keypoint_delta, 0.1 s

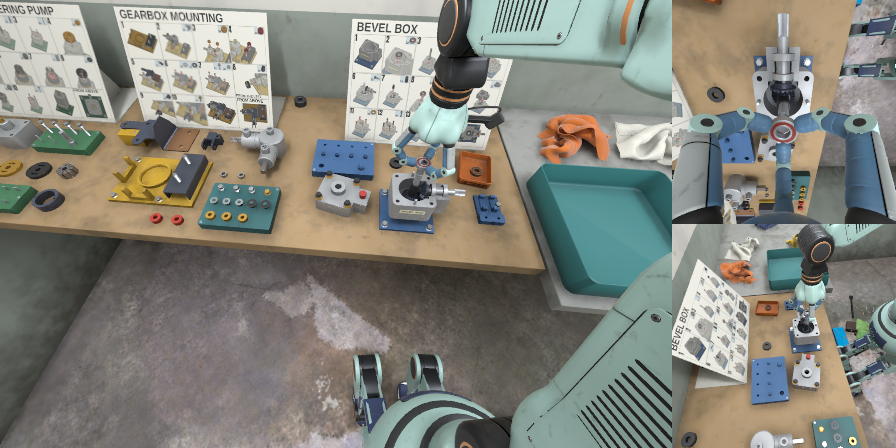R 176 397 388, 0 100 0, -58 0 -82, 26, tips 0 -23 132, 18 10 132, -18 9 131. Camera 560, 0 85 53, 100 0 0

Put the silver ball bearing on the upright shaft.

R500504500492500488508500512t500507497i490495495m508495495
